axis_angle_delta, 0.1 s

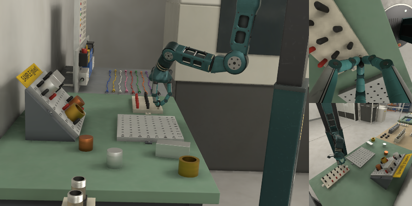R 422 -20 47, 0 0 -100, -81 58 0, 6, tips 0 -10 152, 11 6 151, -10 6 151. Base. Camera -238 1686 499, 36 -90 -24, -92 -38 6

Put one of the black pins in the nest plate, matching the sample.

position: -0.1 0.5 2.9; rotation: 0.00 0.00 1.00 0.5; gripper: 0.0; thumb: 0.0 1.2 -0.7; index: -1.4 -0.8 -0.9; middle: 1.4 -0.8 -0.9
base: 0.0 0.0 0.0
